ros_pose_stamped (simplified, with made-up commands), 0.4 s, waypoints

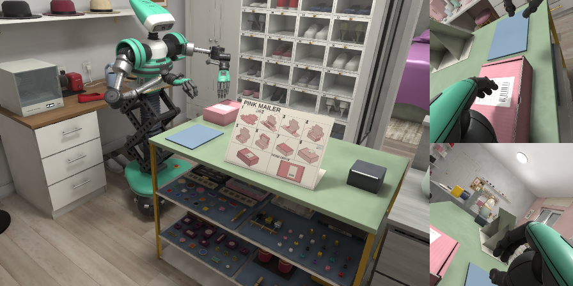R 492 -160 1013, 67 -5 -74, 74 -6 67, 17, tips 15 31 125, 24 63 125, 6 62 125, -10 40 66, -21 39 60. L 529 63 979, -1 5 -100, -51 86 5, 96, tips 15 22 117, 21 -116 118, 4 -116 120, -12 -117 116, -28 -112 96. Base. Camera 1611 -1578 1594, -50 74 -44, 82 57 3
right_pose: {position: {x: 0.4918, y: -0.1600, z: 1.0129}, orientation: {x: 0.686, y: 0.634, z: 0.243, w: 0.262}}
right_gripper: {position: 0.0165}
right_thumb: {thumb_x: 0.0151, thumb_y: 0.0309, thumb_z: 0.1246}
right_index: {index_x: 0.0236, index_y: 0.0626, index_z: 0.1251}
right_middle: {middle_x: 0.0060, middle_y: 0.0623, middle_z: 0.1253}
right_ring: {ring_x: -0.0098, ring_y: 0.0400, ring_z: 0.0658}
right_little: {little_x: -0.0211, little_y: 0.0387, little_z: 0.0600}
left_pose: {position: {x: 0.5290, y: 0.0635, z: 0.9787}, orientation: {x: 0.265, y: -0.964, z: -0.024, w: 0.000}}
left_gripper: {position: 0.0960}
left_thumb: {thumb_x: 0.0147, thumb_y: 0.0223, thumb_z: 0.1174}
left_index: {index_x: 0.0214, index_y: -0.1156, index_z: 0.1183}
left_middle: {middle_x: 0.0037, middle_y: -0.1160, middle_z: 0.1196}
left_ring: {ring_x: -0.0123, ring_y: -0.1168, ring_z: 0.1158}
left_little: {little_x: -0.0278, little_y: -0.1125, little_z: 0.0964}
base: {forward: 0.0000, left: 0.0000, turn_left: 0.000}

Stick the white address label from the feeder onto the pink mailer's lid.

right_pose: {position: {x: 0.4922, y: -0.1600, z: 1.0127}, orientation: {x: 0.686, y: 0.634, z: 0.243, w: 0.262}}
right_gripper: {position: 0.0172}
right_thumb: {thumb_x: 0.0148, thumb_y: 0.0303, thumb_z: 0.1247}
right_index: {index_x: 0.0238, index_y: 0.0624, index_z: 0.1250}
right_middle: {middle_x: 0.0060, middle_y: 0.0624, middle_z: 0.1253}
right_ring: {ring_x: -0.0099, ring_y: 0.0402, ring_z: 0.0659}
right_little: {little_x: -0.0208, little_y: 0.0386, little_z: 0.0599}
left_pose: {position: {x: 0.5119, y: 0.1261, z: 1.0129}, orientation: {x: 0.303, y: -0.953, z: -0.007, w: -0.005}}
left_thumb: {thumb_x: 0.0139, thumb_y: 0.0216, thumb_z: 0.1176}
left_index: {index_x: 0.0214, index_y: -0.1155, index_z: 0.1184}
left_middle: {middle_x: 0.0040, middle_y: -0.1162, middle_z: 0.1197}
left_ring: {ring_x: -0.0122, ring_y: -0.1165, ring_z: 0.1159}
left_little: {little_x: -0.0285, little_y: -0.1138, little_z: 0.0951}
base: {forward: 0.0000, left: 0.0001, turn_left: 0.000}
